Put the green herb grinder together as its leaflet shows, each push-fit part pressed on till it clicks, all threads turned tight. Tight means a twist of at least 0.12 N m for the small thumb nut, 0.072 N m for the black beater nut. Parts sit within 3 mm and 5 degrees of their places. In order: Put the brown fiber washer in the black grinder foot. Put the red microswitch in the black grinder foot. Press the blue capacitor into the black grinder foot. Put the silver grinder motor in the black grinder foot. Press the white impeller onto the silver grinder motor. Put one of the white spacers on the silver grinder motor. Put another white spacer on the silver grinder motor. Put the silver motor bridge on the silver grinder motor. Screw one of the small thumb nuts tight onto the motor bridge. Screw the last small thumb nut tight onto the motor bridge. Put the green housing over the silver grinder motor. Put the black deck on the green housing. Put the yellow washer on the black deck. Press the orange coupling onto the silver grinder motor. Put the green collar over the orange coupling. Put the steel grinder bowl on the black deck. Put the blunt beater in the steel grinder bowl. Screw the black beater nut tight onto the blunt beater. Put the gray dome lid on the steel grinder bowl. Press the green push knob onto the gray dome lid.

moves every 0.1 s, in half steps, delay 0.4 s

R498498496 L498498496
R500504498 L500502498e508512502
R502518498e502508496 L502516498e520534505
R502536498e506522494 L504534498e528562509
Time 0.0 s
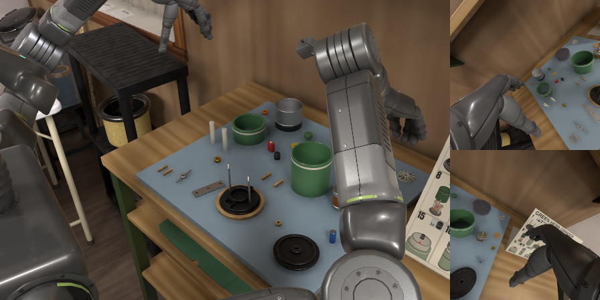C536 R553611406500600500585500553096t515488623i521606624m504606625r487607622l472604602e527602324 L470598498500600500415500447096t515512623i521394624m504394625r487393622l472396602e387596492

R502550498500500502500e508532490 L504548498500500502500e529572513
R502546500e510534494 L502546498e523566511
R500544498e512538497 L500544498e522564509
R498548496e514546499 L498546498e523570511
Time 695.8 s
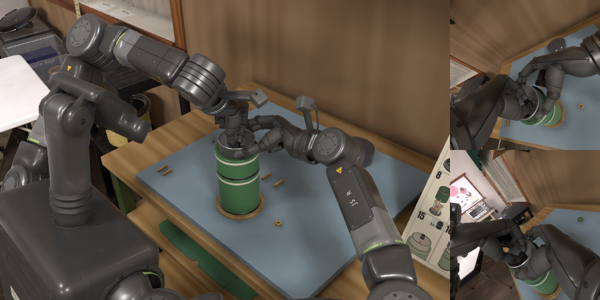C536 R499635448409538515517501599071t515505624i524591625m506590625r490543556l478542551e546639341 L495635448500600500459500409002t513463624i516438626m507455569r490459562l479459556e425588477

Lt502486497
Lt497498500i503501500
Lt495501500i504498500
Lt496502500
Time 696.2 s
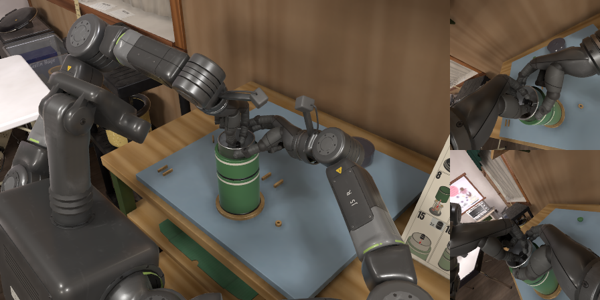C536 R499635448409538515517501599071t515505624i524592625m506590625r490543556l478542551e546639341 L495635448500600500459500409000t508462625i522440626m507455569r490459562l479459556e425588477

Lt500504500i500496500
Lt507506500i494494500
L498498500t512507500i489494500
Lt512505500i490496500
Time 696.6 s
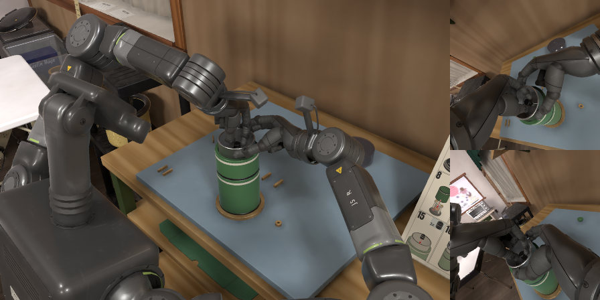C536 R499635448409538515517501599071t515505624i524591625m506590625r490543556l478542551e546639341 L495636448500600500459500409000t502462625i527440626m507455569r490459562l479459556e425588477

Lt507499499i494502499
Lt503491498i499509498
Lt501486497i501514497
Lt498488497i502513497
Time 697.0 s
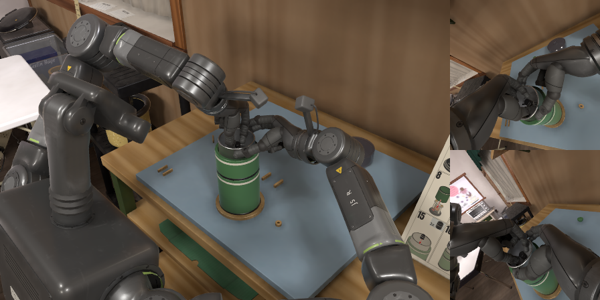C536 R499635448409538515517501599071t515505624i524591625m506590625r490543556l478542551e546639341 L495636448500600500459500409009t514468625i517434626m507455569r490459562l479459556e425588477

hold
Lt497489497
Lt498488496i503513496
Rt501519499i498489501m501491499 Lt498487496i504513496
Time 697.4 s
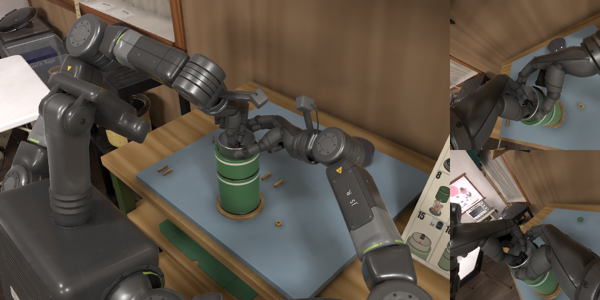C536 R499635448409538515517501599071t515505624i524591625m506590625r490543556l478542551e546639341 L495636448500600500459500409002t516464624i515438625m507455569r490459562l479459556e425588477

Lt498486496i504513496
Lt499486497i503514496
Lt500486497
Lt502486497i500513496
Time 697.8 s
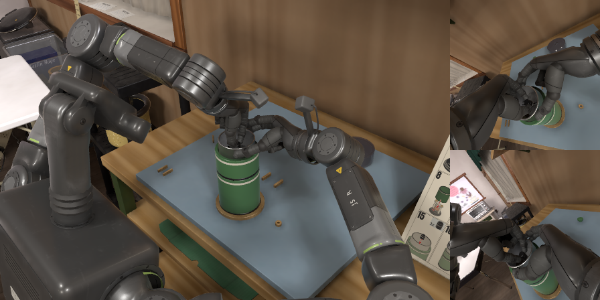C536 R499635448409538515517501599071t515505624i524592625m506590625r490543556l478542551e546639341 L495636448500600500459500409002t512463624i518438625m507455569r490459562l479459556e425588477

Lt498498500i502502500
Lt496500500i503499500
Lt495502500i504498500
Lt498503500i502497500
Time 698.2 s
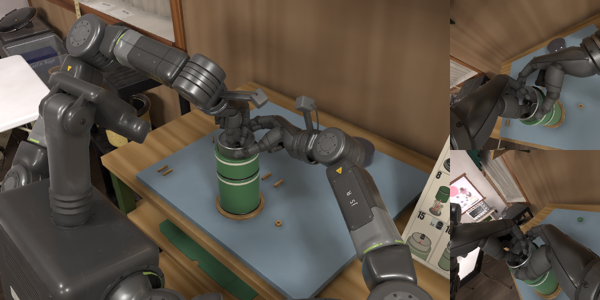C536 R499635448409538516517500599071t515505624i523592626m506590625r490543556l478542551e546639341 L495636448500600500459500409000t507461624i523442625m507455569r490459562l479459556e425588477

Lt505505500i497494500
Lt511506500i491494500
Lt512505500i488495500
Lt509501500i492500500
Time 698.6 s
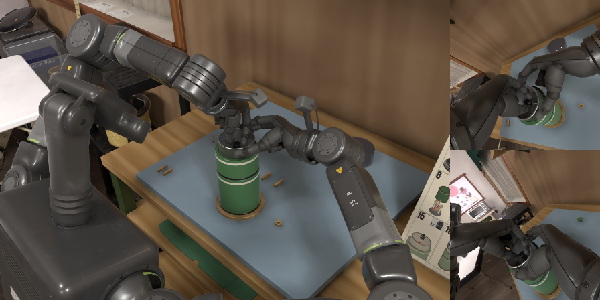C536 R499635448409538516517500599071t515505624i523591626m506590625r490543556l478542551e546639341 L495636448500600500459500409000t502463625i528440625m507455569r490459562l479459556e425589477

Lt504495499i497506499
Lt502488497i501512497
Lt501486497i502514497
Lt498489497
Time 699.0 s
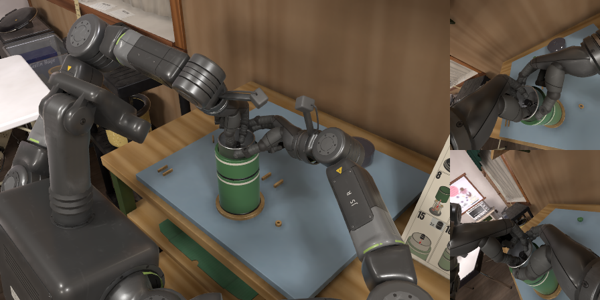C536 R499635448409538516517500599071t515505624i523591626m506590625r490543556l478542551e546639341 L495636448500600500459500409009t515468625i516434626m507455569r490459562l479459556e425589477

Lt497489497
Lt497488496i503513496
hold
Lt498487496i504513495
Lt498486497i503513496
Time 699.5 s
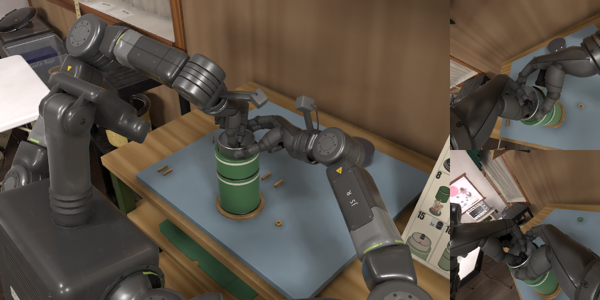C536 R499635448409538516517500599071t515505624i523591626m506590625r490543556l478542551e546639341 L495636448500600500459500409002t516464625i516438626m507455569r490459562l479459556e425588477

Lt499485497i502513496
Li501513496
Lt503486497
Lt497499500i503501500
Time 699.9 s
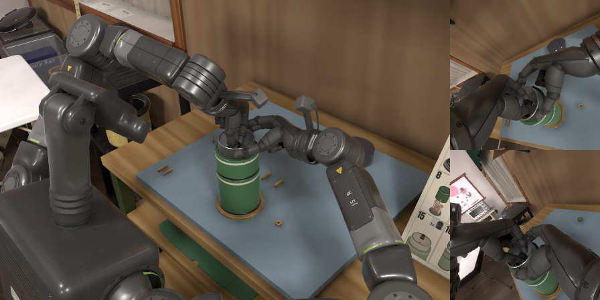C536 R499635448409538516517500599071t515505624i523591626m507590625r490543556l478542551e546639341 L495636448500600500459500409001t511463624i520439625m507455569r490459562l479459556e425588477

Lt496502500i505498500
Li504497500
Lt501505500i499495500
Lt507506500i492494500
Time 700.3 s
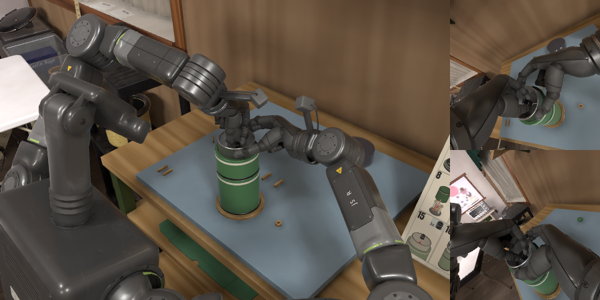C536 R499635448409538516517500599071t515505624i523592626m507590625r490543556l478542551e546639341 L495636448500600500459500409000t506460625i524442625m507455569r490459562l479459556e425588477

Lt512506500i488495500
Lt511503500i491498500
Lt507497499i496503499
Ri500490500m499491499 Lt503490498i500510499
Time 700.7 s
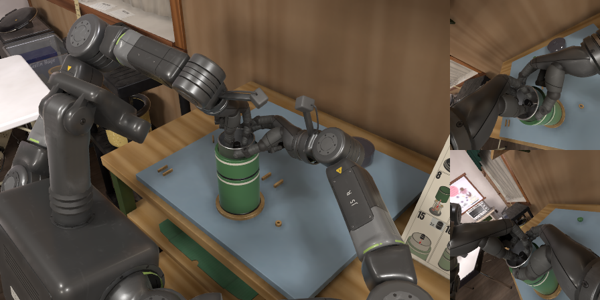C536 R499635448409538516517500599071t515505624i523591626m506590625r490543556l478542551e546639341 L495636448500600500459500409003t504464625i526438625m507455569r490459562l479459556e425589477

Lt500486497i501514498
Lt497489497i501513497
Lt497489497i502512496
L496500500i503512496
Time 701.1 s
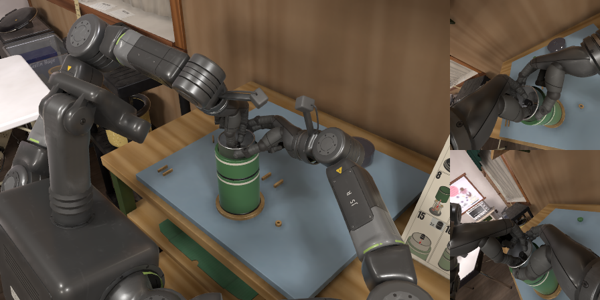C536 R499635448409538516517500599071t515505624i523591626m506590625r490543556l478542551e546639341 L495636448500600500459500409005t517466624i516436625m507455569r490459562l479459556e425589477

Lt498488496
Lt498487496i504513496
Lt498486497
Li503514496
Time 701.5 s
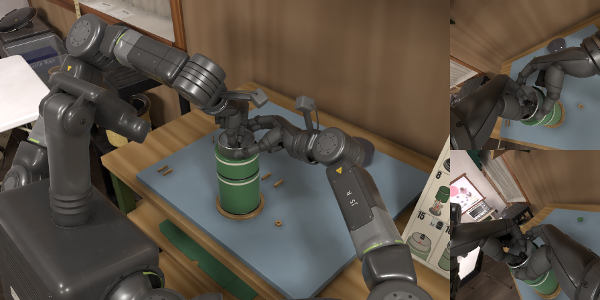C536 R499635448409538515517501599071t515505624i524591625m506590625r490543556l478542551e546639341 L495635448500600500459500409002t515464625i515438626m507455569r490459562l479459556e425588477

Lt500486497
Lt502486497i500513496
Lt497498500i502501500
Lt496501500i504499500
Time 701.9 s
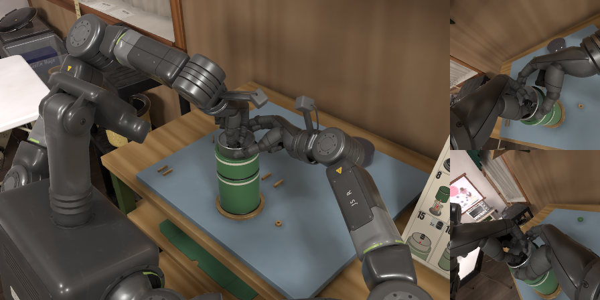C536 R499635448409538515517500599071t515505624i524591625m506590625r490543556l478542551e546639341 L495636448500600500459500409001t511463625i521439626m507455569r490459562l479459556e425588477

Lt495502500i504497500
Lt499503500i501496500
Lt505506500i495494500
Lt511506500i489494500
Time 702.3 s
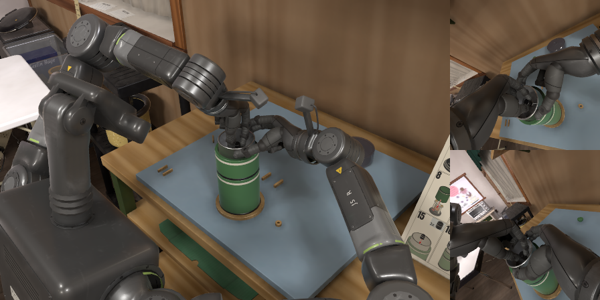C536 R499635448409538515517501599071t515505624i524592625m506590625r490543556l478542551e546639341 L495636448500600500459500409000t506461625i525442626m507455569r490459562l479459556e425588477

Lt513505500i489496500
Lt508500499i493501499
Lt504493498i498507499
Lt501487497i501513498
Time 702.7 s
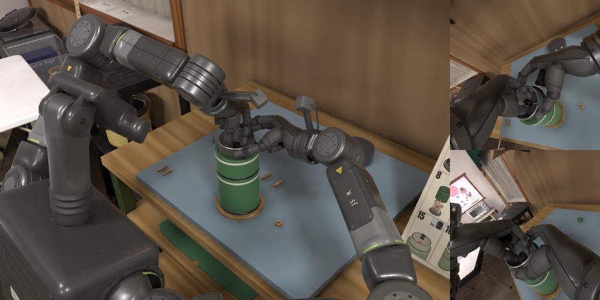C536 R499635448409538515517501599071t515505624i524591625m506590625r490543556l478542551e546639341 L495636448500600500459500409003t504464625i526438626m507455569r490459562l479459556e425589477

Lt501487497i502514497
Lt497489497
hold
Lt497488497i503513496
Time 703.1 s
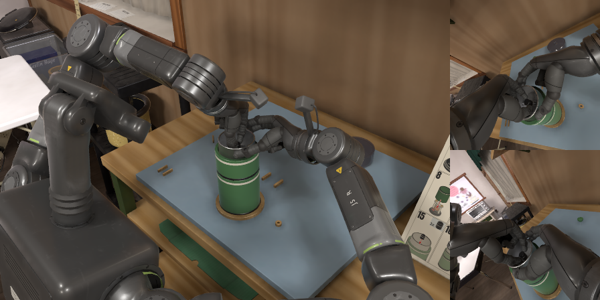C536 R499635448409538515517501599071t515505624i524591625m506590625r490543556l478542551e546639341 L495636448500600500459500409004t516465624i515437625m507455569r490459562l479459556e425589477

Li504513496
Lt498487497i505513496
Lt499486497i504514496
Lt500486497i502514496
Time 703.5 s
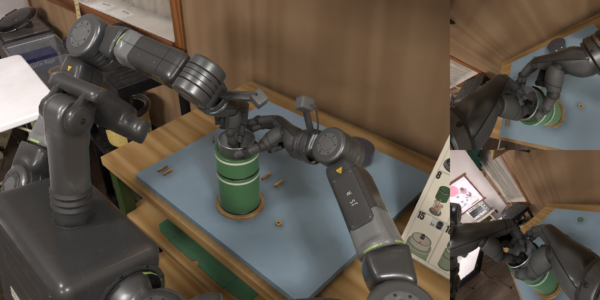C536 R499635448409538515517501599071t515505624i524591625m506590625r490543556l478542551e546639341 L495636448500600500459500409002t515464624i515438626m507455569r490459562l479459556e425588477

Lt501486497i500514496
hold
Lt497500500i503500500
Lt496502500i505497500
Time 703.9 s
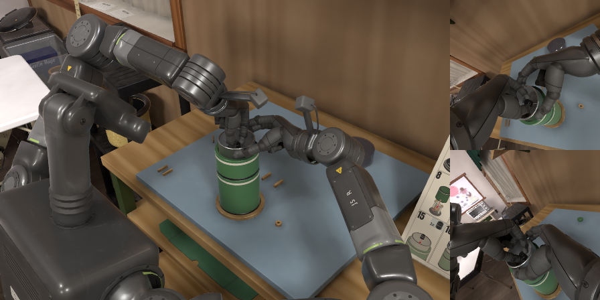C536 R499635448409538515517501599071t515505624i524591625m506590625r490543556l478542551e546639341 L495636448500600500459500409000t509462625i522440626m507455569r490459562l479459556e425588477

Lt498503500i503496500
Lt502505500i497494500
Lt509507500i491494500
Lt512506500i488495500
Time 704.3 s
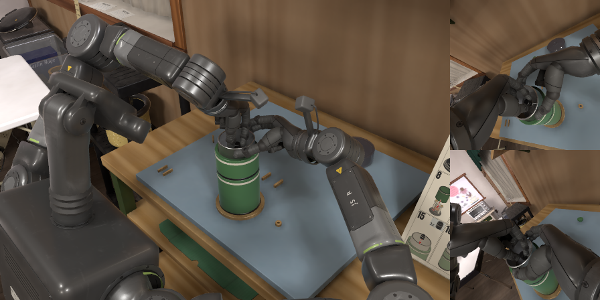C536 R499635448409538515517501599071t515505624i524591625m506590625r490543556l478542551e546639341 L495636448500600500459500409000t504461625i526442626m507455569r490459562l479459556e425589477

Lt510502499i491499499
Lt505496499i496505499
Lt502489498i500511498
Lt501486497i502514497
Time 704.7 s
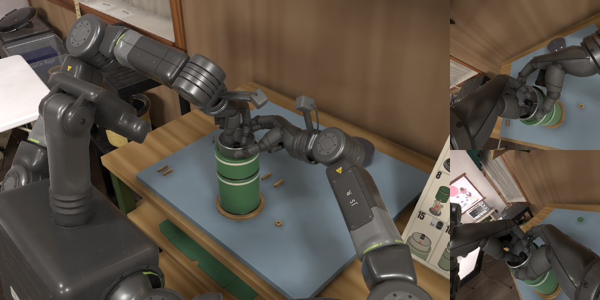C536 R499635448409538515517501599071t515505624i524591625m506590625r490543556l478542551e546639341 L495636448500600500459500409006t509466625i521435626m507455569r490459562l479459556e425589477

Lt498489497
hold
Lt498489496i503513496
Ri498489500m501491499 Lt498488496i504513496
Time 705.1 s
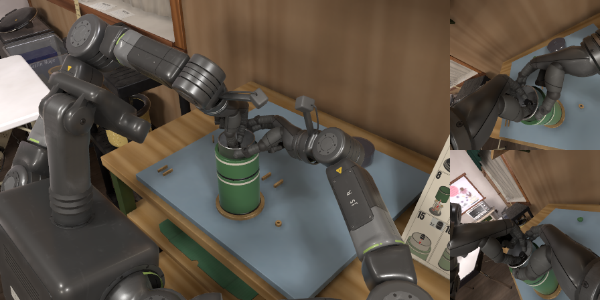C536 R499635448409538515517501599071t515505624i524591625m506590625r490543556l478542551e546639341 L495636448500600500459500409004t516464624i515437625m507455569r490459562l479459556e425589477

Lt498487497i504513496
Lt498486497i503514496
Li503514496
Lt501486497
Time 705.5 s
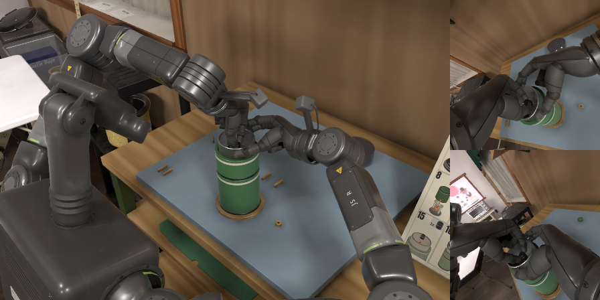C536 R499635448409538515517501599071t515505624i524591625m506590625r490543556l478542551e546639341 L495636448500600500459500409002t514464624i516438625m507455569r490459562l479459556e425589477

Lt502486497i500513496
Lt497499500i502501500
Lt496502500i504498500
Lt496502500
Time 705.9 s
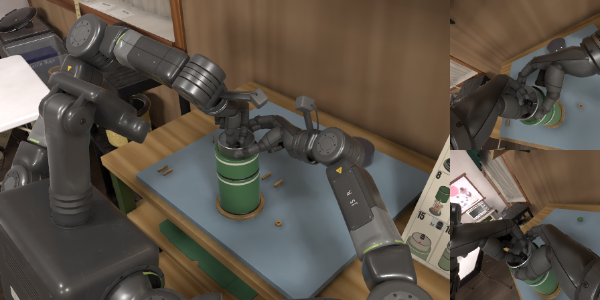C536 R499635448409538515517501599071t515505624i523591625m506590625r490543556l478542551e546639341 L495636448500600500459500409000t508461624i523441626m507455569r490459562l479459556e425588477

Lt500504500i500495500
Lt507506500i494494500
Lt512506500i489494500
Lt512505500i490496500
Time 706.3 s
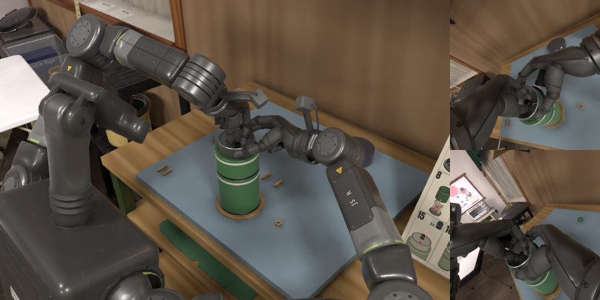C536 R499635448409538515517501599071t515505624i523591625m507590625r490543556l478542551e546639341 L495636448500600500459500409000t504461625i526442626m507455569r490459562l479459556e425589477

Lt507499499i494502499
Lt503492498i499509498
Lt501486497i501514497
Lt498488497i502513497
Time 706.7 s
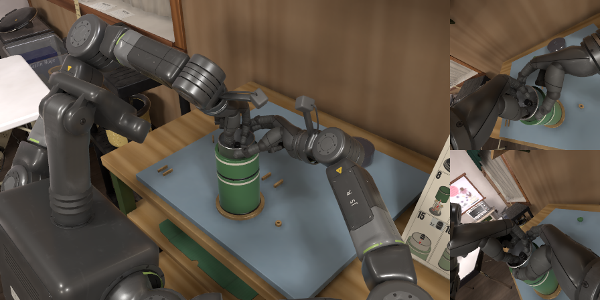C536 R499635448409538515517501599071t515505624i523591625m506590625r490543556l478542551e546639341 L495636448500600500459500409007t510467625i521435625m507455569r490459562l479459556e425589477

hold
Lt497489497i502512497
hold
Lt498488496i503513496
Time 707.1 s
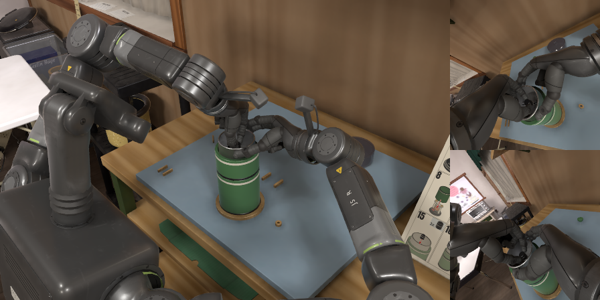C536 R499635448409538515517501599071t515505624i523591625m506590625r490543556l478542551e546639341 L495636448500600500459500409003t516464624i515438625m507455569r490459562l479459556e425589477

Lt498487496
Li503513496
Lt499487497i503513496
Lt499486497
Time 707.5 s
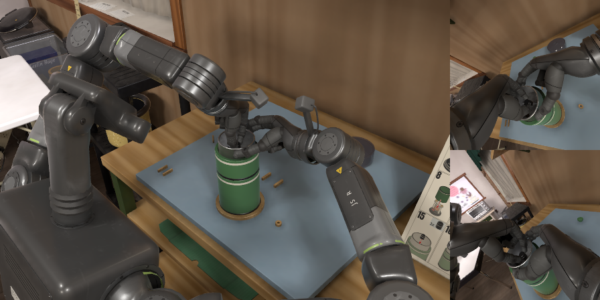C536 R499635448409538515517501599071t515505624i523591625m507590625r490543556l478542551e546639341 L495636448500600500459500409002t514464624i516438626m507455569r490459562l479459556e425588477

Lt496499500i502502500
Lt495501500i502499500
Lt495503499i503497499
Lt498503499i501497499
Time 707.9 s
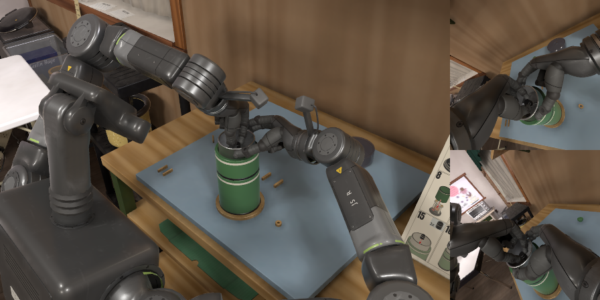C536 R499635448409538515517501599071t515505624i523591625m506590625r490543556l478542551e546639341 L495636448500600500459500409001t511463625i521439626m507455569r490459562l479459556e425588477

Lt503504500i497496500
Lt508504500i493496500
Lt510503500i492497500
Lt507499500i494501500
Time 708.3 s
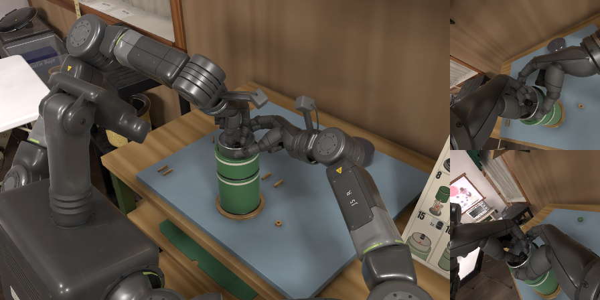C536 R499635448409538515517501599071t515505624i523591625m507590625r490543556l478542551e546639341 L495636448500600500459500409003t506464624i524438625m507455569r490459562l479459556e425589477

Ri500490500m499492499 Lt503494499i498507499
Lt501488498i501512498
Lt500486497i502514497
Lt498489497
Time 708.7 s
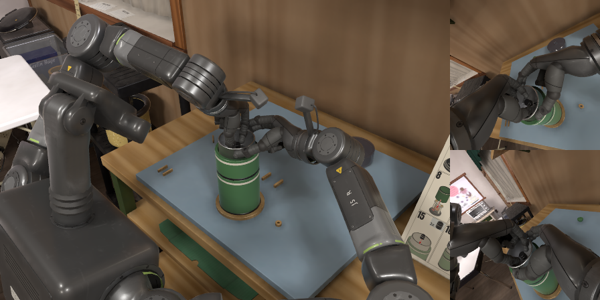C536 R499635448409538515517501599071t515505624i523591625m506590625r490543556l478542551e546639341 L495636448500600500459500409010t515469624i517433625m507455569r490459562l479459556e425589477

hold
Lt498489497
hold
Lt498489496i503513496
